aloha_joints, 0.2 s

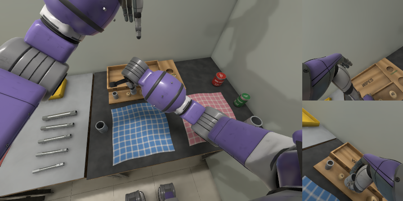R joints 54 9 -45 94 8 -83 39, 532 1 84, -1 -1 -100, 99 11 -1, 22, tips 15 30 124, 21 65 125, 3 68 125, -12 62 122. L joints 95 1 -50 81 30 -105 51, 579 -53 348, 0 0 -100, -100 0 0, 96, tips 15 12 123, 21 -106 124, 4 -106 125, -13 -107 122. Torso joints 479. Base. Head -11 56. Camera 131 -14 556, 55 -11 -83, -20 -98 0
[1.662, 0.012, -0.865, 1.409, 0.519, -1.840, 0.889, 1.00, 0.015, 0.012, 0.123, 0.021, -0.106, 0.124, 0.004, -0.106, 0.125, -0.013, -0.107, 0.122, 0.936, 0.165, -0.779, 1.641, 0.132, -1.450, 0.683, 0.23, 0.015, 0.030, 0.124, 0.021, 0.065, 0.125, 0.003, 0.068, 0.125, -0.012, 0.062, 0.122, 0.479, 0.000, 0.000, 0.000, -0.200, 0.980]

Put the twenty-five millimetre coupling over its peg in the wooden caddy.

[1.662, 0.011, -0.866, 1.409, 0.519, -1.840, 0.889, 1.00, 0.015, 0.012, 0.123, 0.021, -0.106, 0.124, 0.004, -0.106, 0.125, -0.013, -0.107, 0.122, 0.966, 0.097, -0.801, 1.526, 0.105, -1.398, 0.688, 0.07, 0.017, 0.052, 0.117, 0.020, 0.052, 0.121, 0.005, 0.058, 0.122, -0.012, 0.062, 0.122, 0.479, 0.000, 0.000, 0.000, -0.201, 0.980]
